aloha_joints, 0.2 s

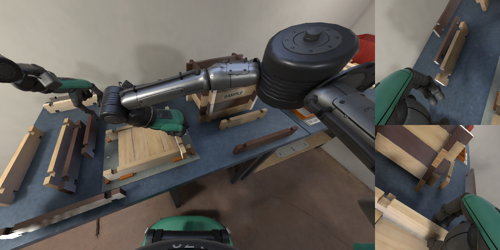R joints 107 -6 -105 89 84 -116 163, 419 43 63, 9 -9 -99, 33 -94 12, 11, tips 15 34 124, 24 60 126, 6 61 125, -10 40 61, -21 38 55. L joints 93 87 -82 116 85 -56 11, 490 334 112, -1 0 -100, -94 33 1, 28, tips 14 -26 124, 23 -68 125, 6 -68 125, -10 -40 66, -21 -39 60. Torso joints 226. Base. Head 0 41. Camera 147 0 422, 65 0 -76, 0 -100 0
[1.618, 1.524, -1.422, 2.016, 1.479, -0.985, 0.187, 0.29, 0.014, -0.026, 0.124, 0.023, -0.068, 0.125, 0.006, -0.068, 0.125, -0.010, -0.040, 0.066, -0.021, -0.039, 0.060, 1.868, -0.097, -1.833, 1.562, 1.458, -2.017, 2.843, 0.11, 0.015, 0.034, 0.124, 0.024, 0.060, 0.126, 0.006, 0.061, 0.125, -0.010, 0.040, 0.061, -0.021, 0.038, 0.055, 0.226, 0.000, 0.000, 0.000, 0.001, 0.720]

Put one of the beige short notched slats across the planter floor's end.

[1.618, 1.524, -1.422, 2.016, 1.479, -0.985, 0.187, 0.28, 0.015, -0.026, 0.124, 0.023, -0.068, 0.125, 0.006, -0.068, 0.125, -0.010, -0.040, 0.065, -0.021, -0.039, 0.060, 1.868, -0.097, -1.832, 1.565, 1.459, -2.019, 2.846, 0.13, 0.015, 0.033, 0.124, 0.024, 0.062, 0.126, 0.006, 0.063, 0.125, -0.010, 0.040, 0.061, -0.021, 0.038, 0.055, 0.226, 0.000, 0.000, 0.000, 0.000, 0.718]
